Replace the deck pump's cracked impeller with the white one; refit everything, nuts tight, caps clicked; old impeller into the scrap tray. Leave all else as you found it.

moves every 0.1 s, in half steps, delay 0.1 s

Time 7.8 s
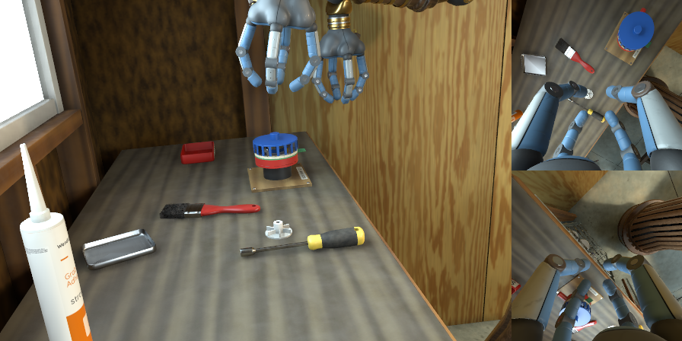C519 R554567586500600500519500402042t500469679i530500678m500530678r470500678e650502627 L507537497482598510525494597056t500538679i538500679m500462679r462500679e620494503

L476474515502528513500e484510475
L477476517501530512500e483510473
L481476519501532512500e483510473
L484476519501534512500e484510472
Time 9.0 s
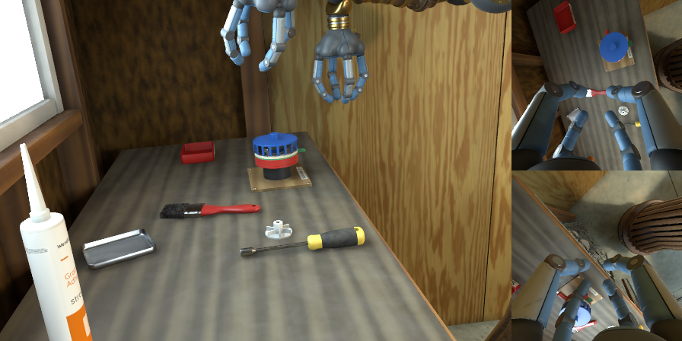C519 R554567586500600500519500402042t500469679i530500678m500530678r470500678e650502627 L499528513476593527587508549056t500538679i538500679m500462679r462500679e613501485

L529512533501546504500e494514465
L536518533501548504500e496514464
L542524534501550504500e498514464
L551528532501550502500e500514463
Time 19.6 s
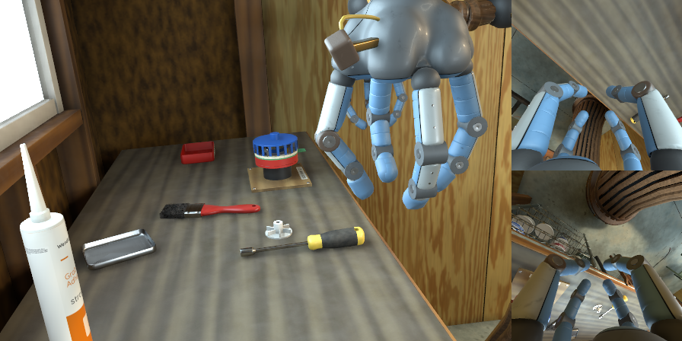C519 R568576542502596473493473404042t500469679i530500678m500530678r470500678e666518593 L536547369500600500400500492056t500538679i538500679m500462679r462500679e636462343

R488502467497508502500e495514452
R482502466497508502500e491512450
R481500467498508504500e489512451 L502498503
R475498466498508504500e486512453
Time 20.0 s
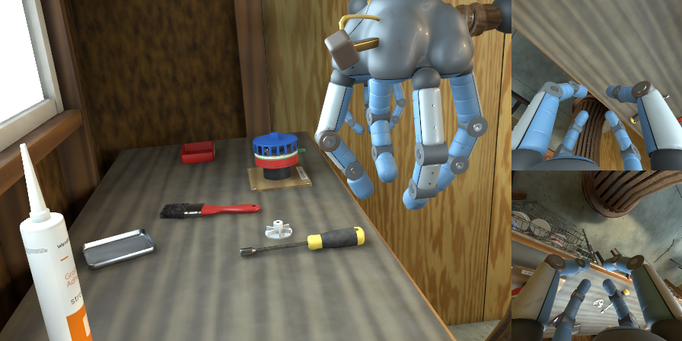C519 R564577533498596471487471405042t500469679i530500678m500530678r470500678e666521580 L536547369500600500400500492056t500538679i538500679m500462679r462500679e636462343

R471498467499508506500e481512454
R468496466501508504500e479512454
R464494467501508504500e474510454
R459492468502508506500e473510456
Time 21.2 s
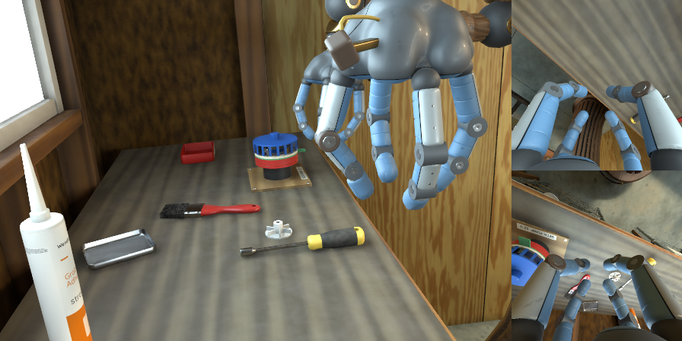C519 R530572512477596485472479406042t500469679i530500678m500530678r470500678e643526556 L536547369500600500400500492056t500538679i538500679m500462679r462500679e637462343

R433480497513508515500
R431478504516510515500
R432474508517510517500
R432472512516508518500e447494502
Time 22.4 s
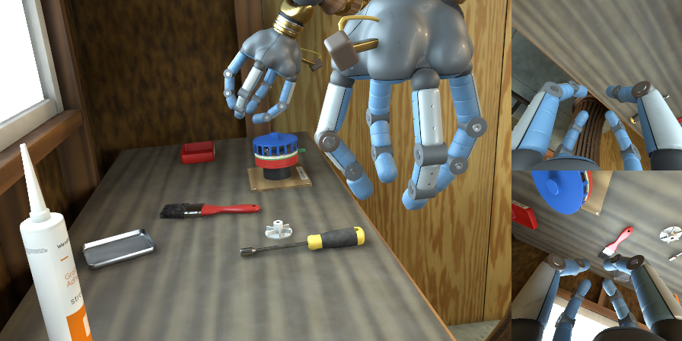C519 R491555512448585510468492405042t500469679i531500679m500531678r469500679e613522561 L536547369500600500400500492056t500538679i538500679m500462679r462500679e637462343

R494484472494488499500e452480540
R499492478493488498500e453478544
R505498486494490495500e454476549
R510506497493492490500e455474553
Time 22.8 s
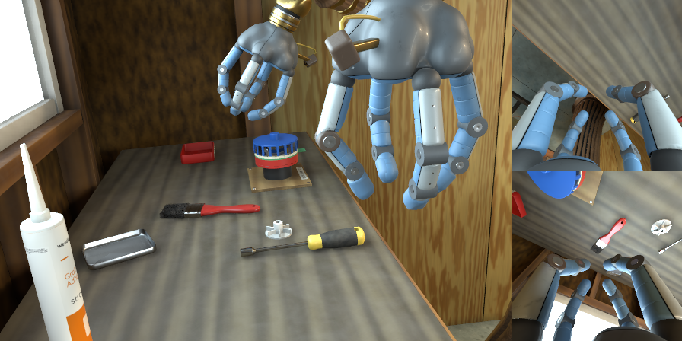C519 R490552505449586502477488403042t500469679i531500679m500531678r469500679e601517572 L536547369500600500400500492056t500538679i538500679m500462679r462500679e637462343

R511512509493496488500e456472555
R513516521494500485500e457470554
R513518528494502485500e462468553
R513520535494506485500e466468552
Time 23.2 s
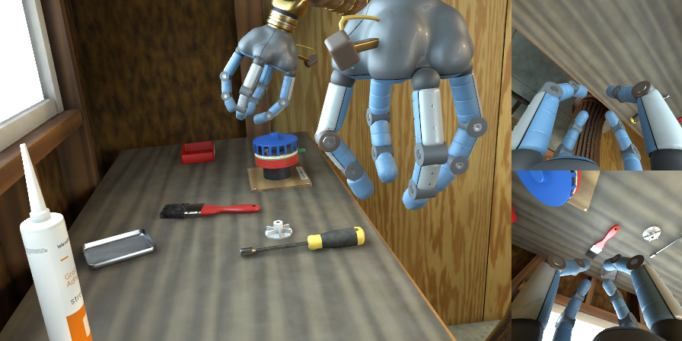C519 R492556508457590498476486404042t500469679i531500679m500531678r469500679e594511584 L536547369500600500400500492056t500538679i538500679m500462679r462500679e637462343

R512520541494508482500e467466549
R513520545494510482500e467466546
R514518547494512482500e471466546
R515516548497512482500e474468542
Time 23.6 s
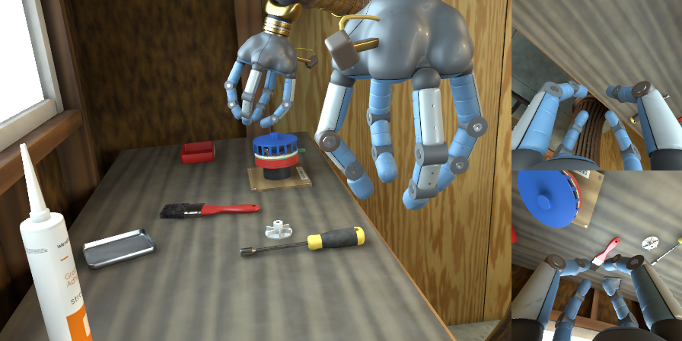C519 R496561517468595497467486407042t500469679i531500679m500531678r469500679e590505595 L536547369500600500400500492056t500538679i538500679m500462679r462500679e637462343

R515514551497514482500e477468539
R515514551497514482500e480468537
R514512549498514484500e480470534
R514510549499514486500e482472533
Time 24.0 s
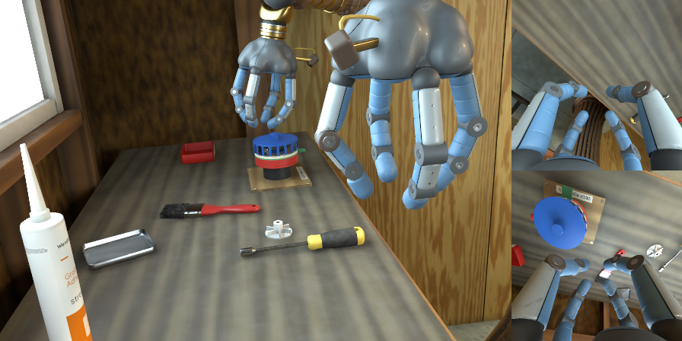C519 R499565527479598498456489411042t500469679i531500679m500530678r469500679e587499604 L536547369500600500400500492056t500538679i538500679m500462679r462500679e637462343

R516510545498514487500e485472531
R516508545498512487500e486472528
R515506544499512488500e486474525
R517504540499512488500e488478521
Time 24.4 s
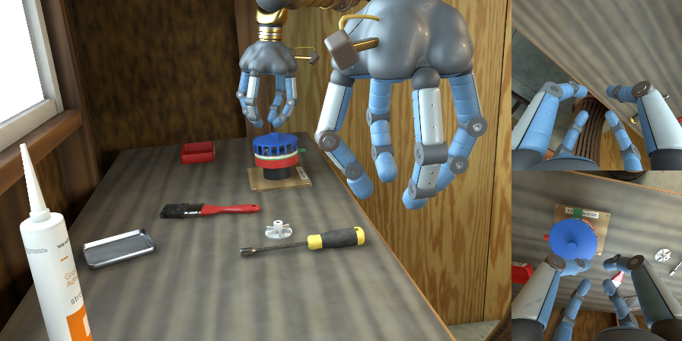C519 R502567537488599499446493416042t500469679i531500679m500530678r469500679e585493611 L536547369500600500400500492056t500538679i538500679m500462679r462500679e637462343

R514504537499512488500e489480518
R512504533500510490500e489480515
R512502531501508492500e489482513
R512502526500508493500e491484511
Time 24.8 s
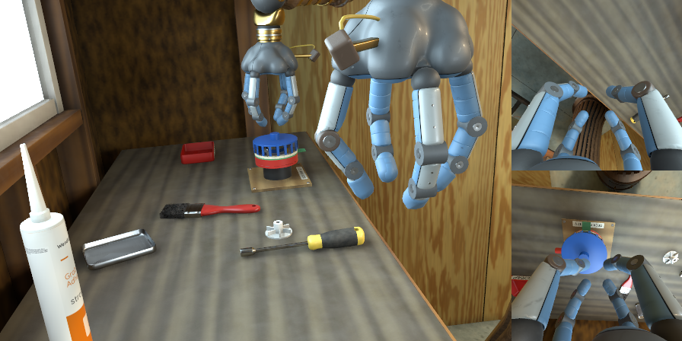C519 R505568544495600500439497421042t500469679i531500679m500531678r469500679e585489616 L536547369500600500400500492056t500538679i538500679m500462679r462500679e637462343

R509500523501508494500e491488509
R510500520501506494500e494490505
R509500516499504496500e492492503
R505500511500502497500e493492500
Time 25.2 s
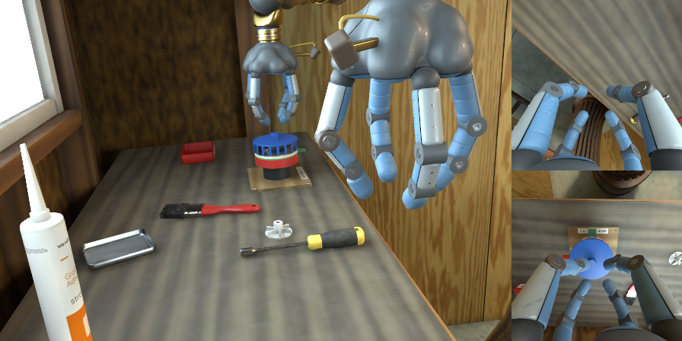C519 R507568548499600500436499423042t500469679i531500679m500530678r469500679e585488618 L536547369500600500400500492056t500538679i538500679m500462679r462500679e637462343

R505500506e493496498
Re493498498
R503498500500502500500
hold
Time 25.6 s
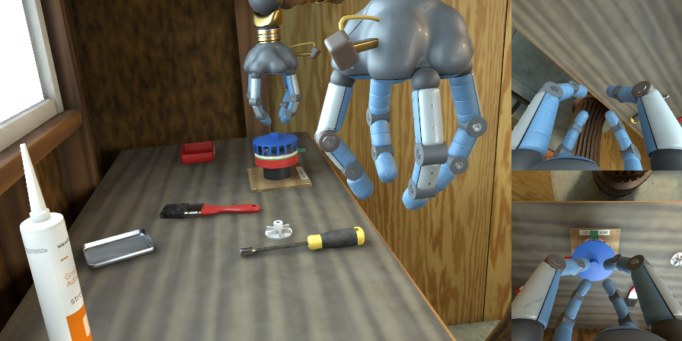C519 R507568549500600500435500424042t500469679i531500679m500530678r469500679e584487619 L536547369500600500400500492056t500538679i538500679m500462679r462500679e637462343

hold
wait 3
Re493504498 Le489500498
Re493510500 L503496500e490504497
Re491514501 Le490510497
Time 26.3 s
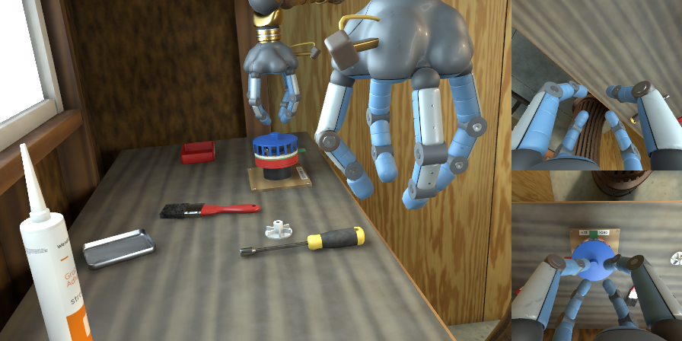C519 R507568549500600500435500424042t500469679i531500679m500530678r469500679e584488620 L536547369500600500400500492056t500538679i538500679m500462679r462500679e637463342

R501496502e491514501 Le490512497
Re491516501 Le490514497
Re490518503 L502496503e490518497
Re488522504 Le490520497
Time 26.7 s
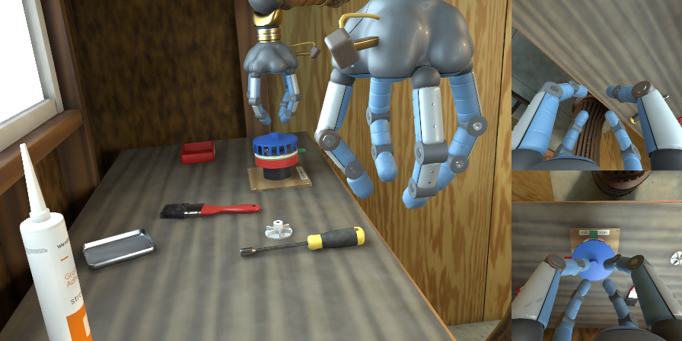C519 R507568549500600500435500424042t500469679i531500679m500530678r469500679e583492621 L536547369500600500400500492056t500538679i538500679m500462679r462500679e637466341

Re488524504 Le489520495
Re488526504 Le489520495
Re487526502 Le489522495
Re487526502 Le489522495
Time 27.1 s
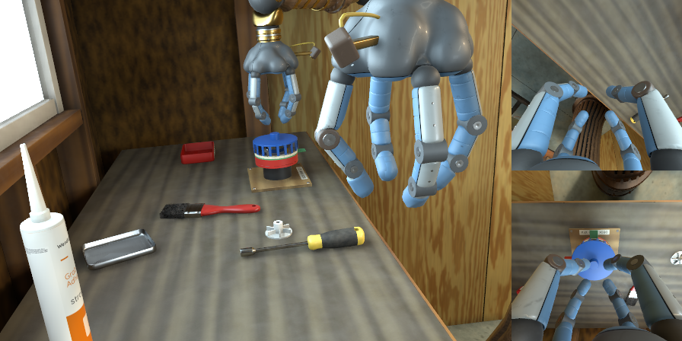C519 R507568549500600500435500424042t500469679i531500679m500530678r469500679e582496622 L536547369500600500400500492056t500538679i538500679m500462679r462500679e637469340

Re487526502 Le489520495
Re487526502 Le489520495
Re487524502 Le488522497
Re486524501 Le488522497
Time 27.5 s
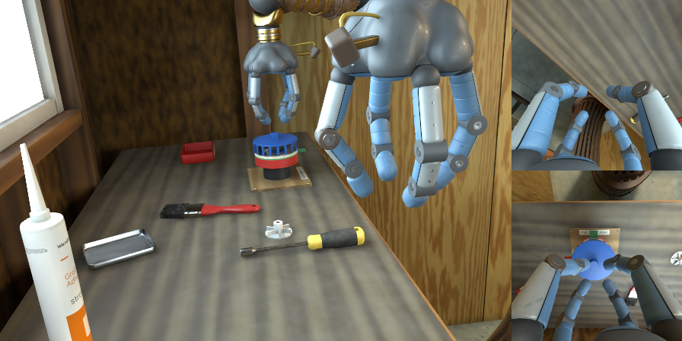C519 R507568549500600500435500424042t500469679i531500679m500530678r469500679e580504624 L536547369500600500400500492056t500538679i538500679m500462679r462500679e637475338

Re486524501 Le488520497
Re486524501 Le488522497
Re486524501 Le489522498
Re486524501 Le488520497
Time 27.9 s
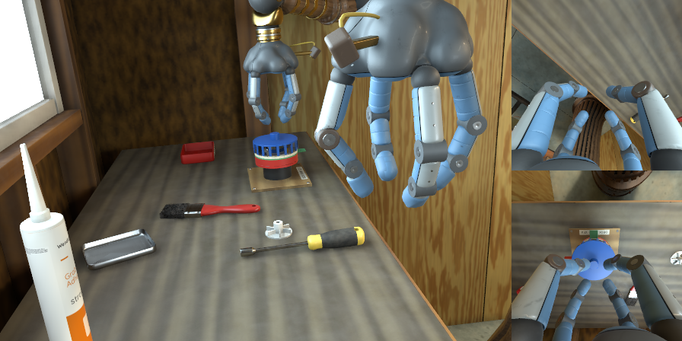C519 R507568549500600500435500424042t500469679i531500679m500530678r469500679e578509625 L536547369500600500400500492056t500538679i538500679m500462679r462500679e636480336

R502500503e486524501 L503500500e488520497
Re486524501 Le489522498
Re484522499 Le487520499
Re486518498 Le487514499
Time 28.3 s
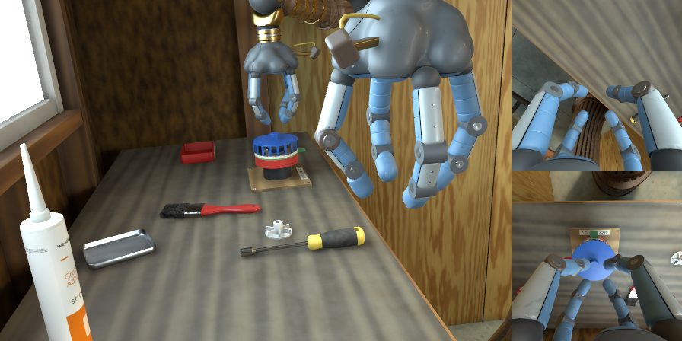C519 R507568549500600500435500424042t500469679i531500679m500530678r469500679e577514626 L536547369500600500400500492056t500538679i538500679m500462679r462500679e636483336

Re489514498 Le488512501
Re490510497 Le488510501
R503500500
Re492506496 Le491506501
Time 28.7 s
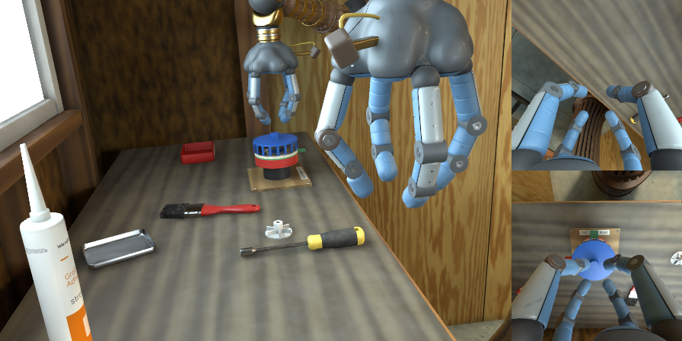C519 R507568549500600500435500424042t500469679i531500679m500530678r469500679e575517626 L536547369500600500400500492056t500538679i538500679m500462679r462500679e635486335

L503500500
hold
L501498502
hold
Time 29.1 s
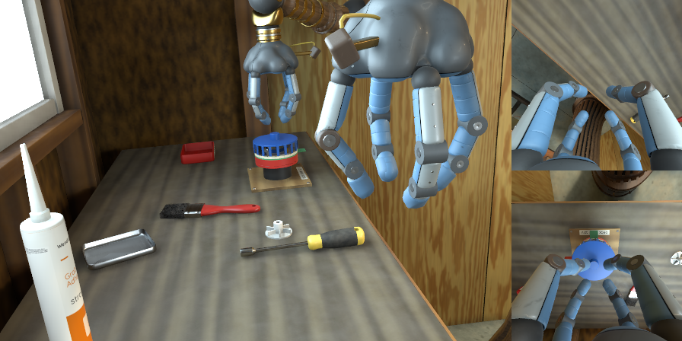C519 R507568549500600500435500424042t500469679i531500679m500531678r469500679e575518626 L536547369500600500400500492056t500538679i538500679m500462679r462500679e635487335

hold
hold
R500504503e493492500
R498508504e491484504
R498508504e492482506
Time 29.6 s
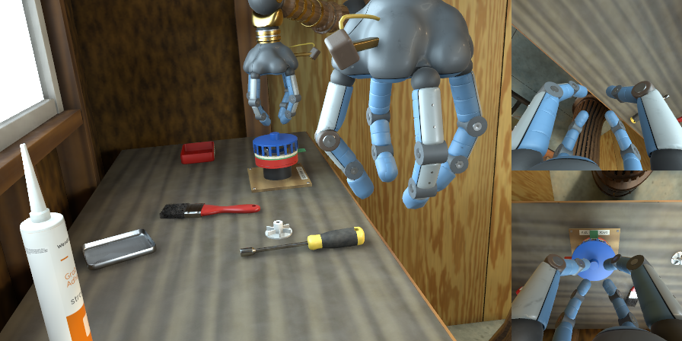C519 R507569549500600500435500424042t500469679i531500679m500531678r469500679e574516627 L536547369500600500400500492056t500538679i538500679m500462679r462500679e635487335

R498506504e492480506
R499508506e495488504
R498510504
R500510503
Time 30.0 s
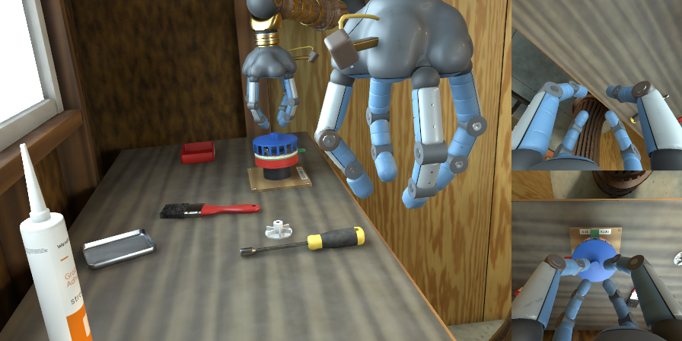C519 R506571550500600500435500424042t500469679i531500679m500530678r469500679e574514628 L536547369500600500400500492056t500538679i538500679m500462679r462500679e635487335

R501510502
R501510502
R501510502
R504510502
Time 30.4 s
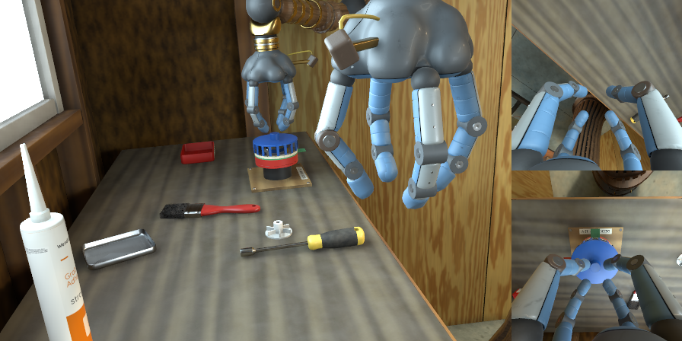C519 R505574550500600500435500424042t500469679i531500679m500531678r469500679e574515628 L536547369500600500400500492056t500538679i538500679m500462679r462500679e635487335

R504510502
R503510500
R501510502
R501510502
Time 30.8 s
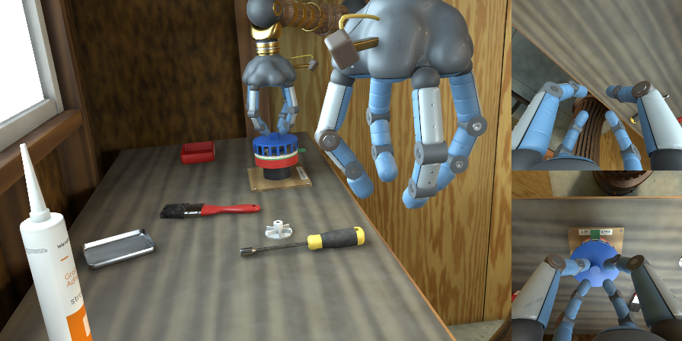C519 R506576550500600500435500424042t500469679i531500679m500530678r469500679e575516628 L536547369500600500400500492056t500538679i538500679m500462679r462500679e635487335

R501510502
R501510502
R504510502
R504510502
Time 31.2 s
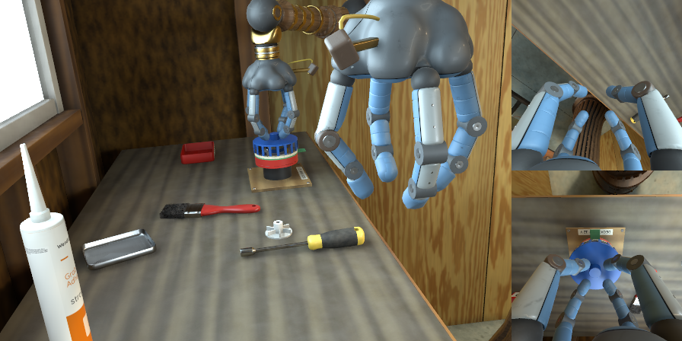C519 R506579550500600500435500424042t500469679i531500679m500531678r469500679e575517627 L536547369500600500400500492056t500538679i538500679m500462679r462500679e635487335

R501510502
R501510502
R503498500
hold
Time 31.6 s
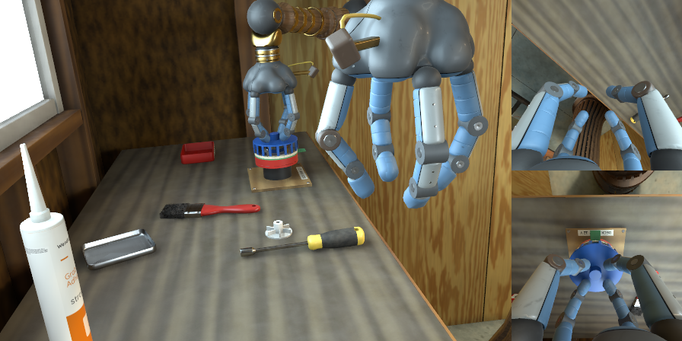C519 R506580550500600500435500424042t500469679i531500678m500531679r469500679e575518627 L536547369500600500400500492056t500538679i538500679m500462679r462500679e635487335

hold
R501500502
hold
hold
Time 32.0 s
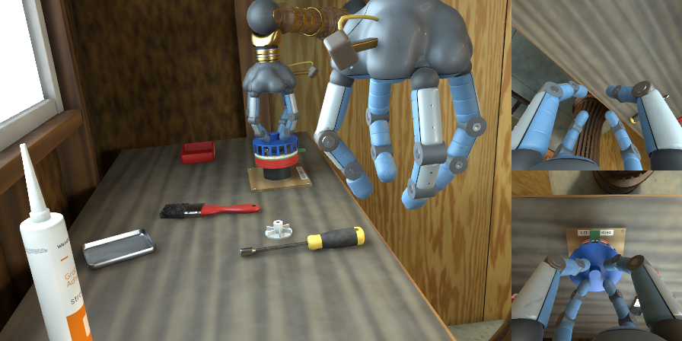C519 R506580550500600500435500424042t500469679i531500678m500531679r469500679e576518627 L536547369500600500400500492056t500538679i538500679m500462679r462500679e635487335

R503498500498498501500
R502496499t500503500i498500500m500498500r502500500
R503496500500500500500t500509500i492500500m500492500r508500500
R501498502t500512500i489500500m500489500r511500500
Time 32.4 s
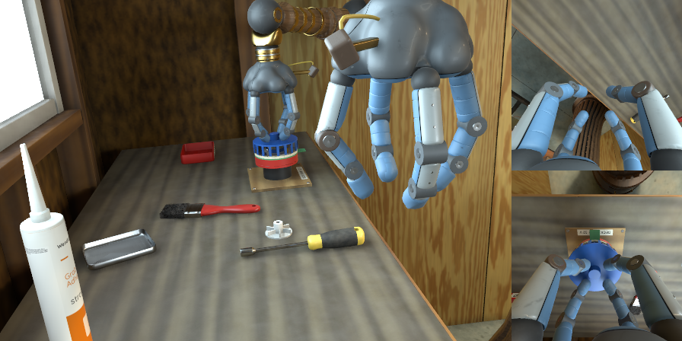C519 R506579550500600500435500424039t500471679i530500679m500530679r470500679e576518627 L536547369500600500400500492056t500538679i538500679m500462679r462500679e635487335

Rt500510500i488500500m500488500r512500500
Rt500505496i493500496m500493496r507500496
Rt500514489i483500487m500483487r517500487
Rt500522483i473500478m500474478r528499477
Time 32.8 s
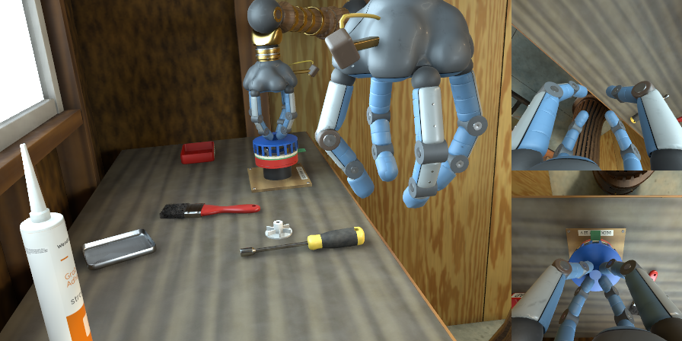C519 R506580550500600500435500424019t500478678i519500677m500516675r480501677e576518627 L536547369500600500400500492056t500538679i538500679m500462679r462500679e635487335

Rt500525483i471500477m500474479r531499476
Ri471499479m500475481r530499478
Rm500475482
hold
Rr530498478
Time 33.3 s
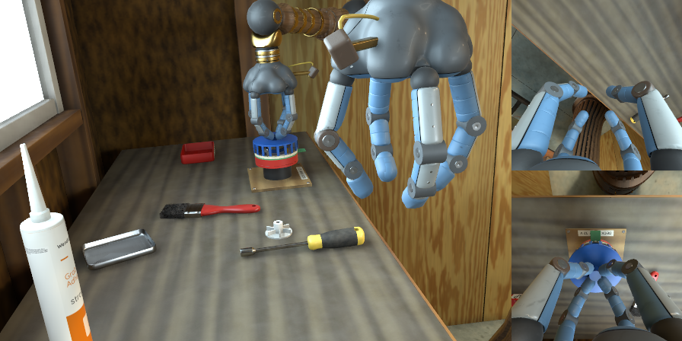C519 R506580550501600500435501424017t500479677i518501675m500515673r482501675e576518627 L536547369500600500400500492056t500538679i538500679m500462679r462500679e635487335

R502488499
R502484499
R500480497
R502476499
R502482499
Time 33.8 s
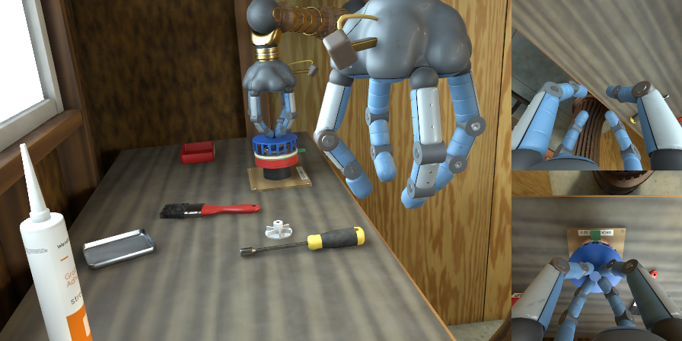C519 R506578550500600500435500424017t500479677i518501675m500515673r482501675e575517627 L536547369500600500400500492056t500538679i538500679m500462679r462500679e635487335

R500480500
R500470500
R500456497e484476502
R506450488i472497479r530497478e472450508
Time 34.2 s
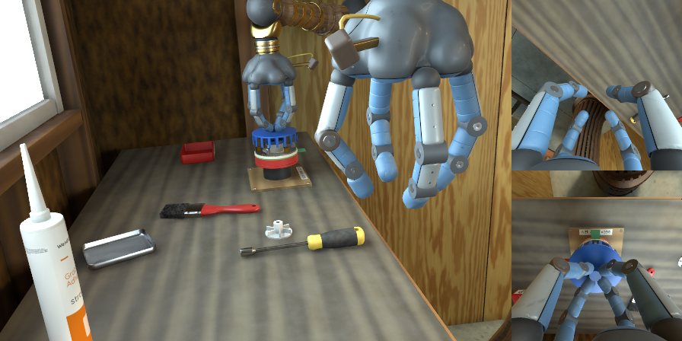C519 R505573550500600500435500424017t500479677i518501675m500515673r482501675e574514628 L536547369500600500400500492056t500538679i538500679m500462679r462500679e635487335

R514450475e465444503
R523462451e465470483
R531480428e460478470
R536504417e456478463
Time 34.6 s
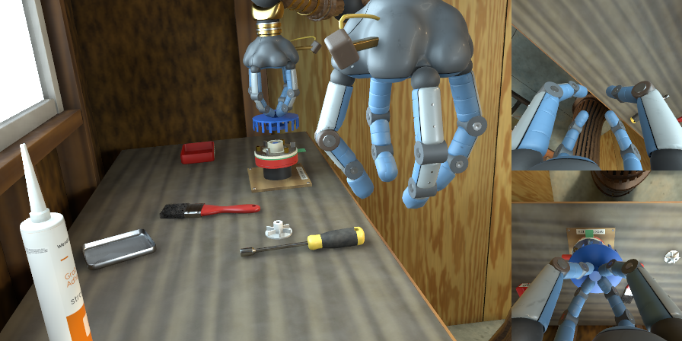C519 R509564541500600500435500424017t500479677i518501675m500515673r482501675e566506626 L536547369500600500400500492056t500538679i538500679m500462679r462500679e635487335

R537520416e460496455
R535536420e471520450
R533550426
R528564437t500523486i475497483m499479486r527496481
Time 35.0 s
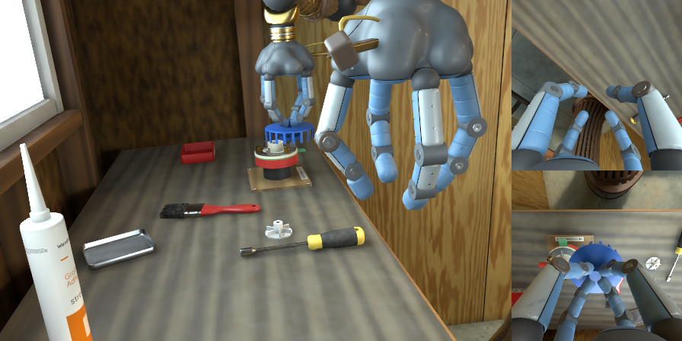C519 R515568525500600500435500424017t500479677i518501675m500515673r482501675e560506619 L536547369500600500400500492056t500538679i538500679m500462679r462500679e635487335

R527574448t500525484i472497480m499476483r530496478
R520582463e502540466
R512582476e507536475
R506568488e509530481
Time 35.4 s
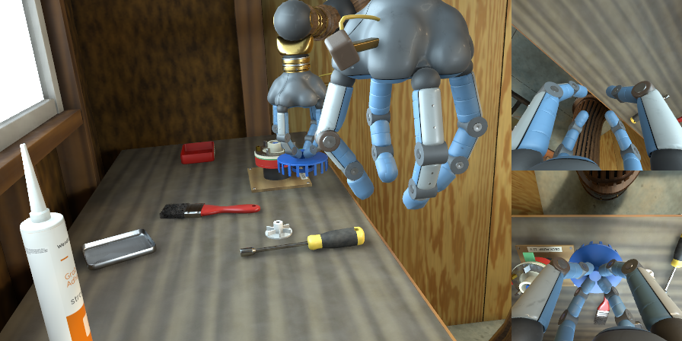C519 R521587512500600501435501424017t500479677i517501675m500515673r482501675e560517608 L536547369500600500400500492056t500538679i538500679m500462679r462500679e635487335

R505550496e509522489
R504534502
R502524503t500520488i478497486m500482488r524497484
R501510502t500507497i492499496m500493497r509499496
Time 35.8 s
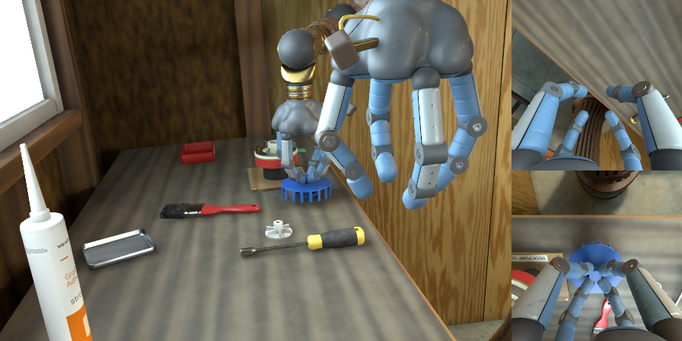C519 R521598511500600500435500424017t500479677i517501675m500515673r482501675e562521607 L536547369500600500400500492056t500538679i538500679m500462679r462500679e635487335

Rt500499500i501500500m500501500r499500500
R502498503t500499500m500501500
Rt500499499i501500499m500501499r499500499
Rt500499499i501500499m500502499r499500499
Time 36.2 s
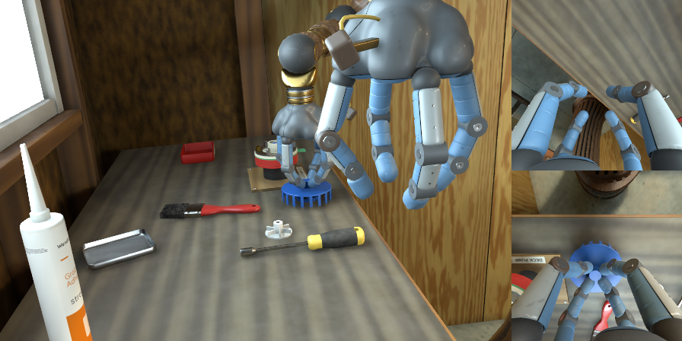C519 R521599511500600500435500424021t500476678i520501675m500517674r479501676e562521607 L536547369500600500400500492056t500538679i538500679m500462679r462500679e635487335

Rt500497500i503500500m500503500r497500500
Rt500497500i503500500r497500500
Rt500498500m500502501
Rt500498501i505500502m500506503r496500502
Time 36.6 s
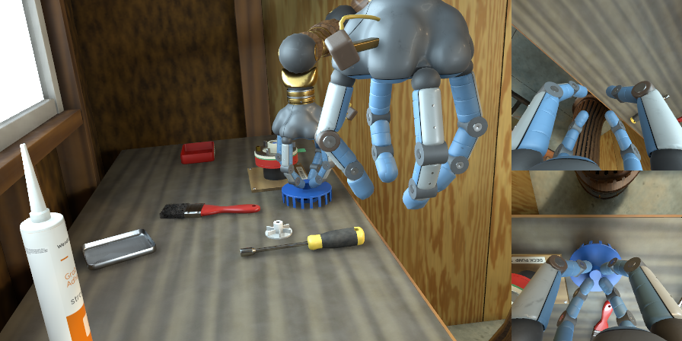C519 R521599511500600500435500424027t500473677i523501675m500520674r476501676e562521607 L536547369500600500400500492056t500538679i538500679m500462679r462500679e635487335

Rt500498501i506499503m500508504r495499503
Rt500497501i506499503m500508503r495499502
Rm500506502r496499501
Ri503500501r497500501
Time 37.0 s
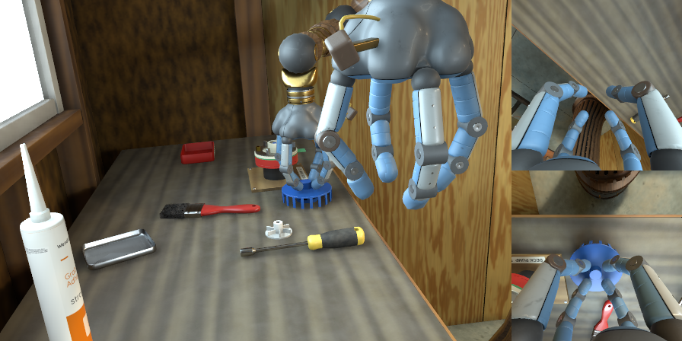C519 R521599511500600500435500424039t500470678i529500678m500528678r471500678e562521607 L536547369500600500400500492056t500538679i538500679m500462679r462500679e635487335

Rm500502501
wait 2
R501500504
hold
R501498504
